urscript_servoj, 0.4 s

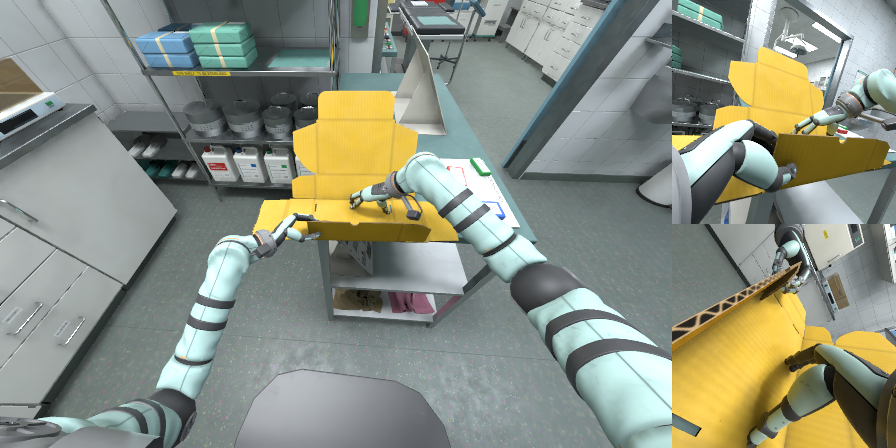R joints 59 26 -36 78 87 -78 -24, 586 -33 872, 27 -1 -96, 12 99 2, 81, tips 13 -10 103, 18 91 103, 3 90 105. L joints 9 13 -3 116 74 -59 40, 472 97 896, 12 -90 -43, -98 -4 -19, 4, tips 13 -34 101, 17 -53 103, 4 -50 103. Torso joints 226. Base. Camera 145 9 1345, 62 8 -78, 11 -99 -2
servoj([1.0329, 0.4565, -0.6276, 1.3598, 1.5145, -1.3648, -0.4115]) # right
rq_move(0) # right
set_thumb([0.013, -0.010, 0.103]) # right
set_index([0.018, 0.091, 0.103]) # right
set_middle([0.003, 0.090, 0.105]) # right
servoj([0.1642, 0.2287, -0.0498, 2.0209, 1.2996, -1.0271, 0.7023]) # left
rq_move(242) # left
set_thumb([0.013, -0.034, 0.101]) # left
set_index([0.017, -0.053, 0.103]) # left
set_middle([0.004, -0.050, 0.103]) # left
set_torso([0.226])
set_base([0.000, 0.000, 0.0000])

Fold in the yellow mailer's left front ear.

servoj([1.0216, 0.4469, -0.6297, 1.3366, 1.5097, -1.3510, -0.4382]) # right
rq_move(24) # right
set_thumb([0.018, 0.004, 0.107]) # right
set_index([0.018, 0.094, 0.101]) # right
set_middle([0.006, 0.082, 0.106]) # right
servoj([0.1727, 0.2370, -0.0440, 2.0112, 1.3117, -1.0273, 0.7003]) # left
rq_move(255) # left
set_thumb([0.013, -0.037, 0.101]) # left
set_index([0.018, -0.051, 0.103]) # left
set_middle([0.003, -0.049, 0.103]) # left
set_base([0.000, 0.000, 0.0002])
